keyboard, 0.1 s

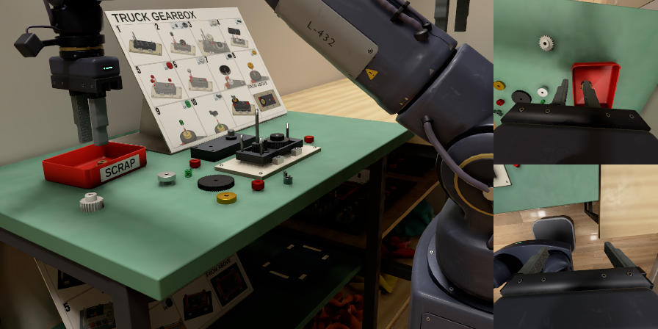R 382 46 946, 0 100 0, 62 0 78, 110. L -245 182 731, 0 100 0, -80 0 60, 28. Camera 263, -1 31 95, 100 3 0

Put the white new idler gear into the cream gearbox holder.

L> d2 s20
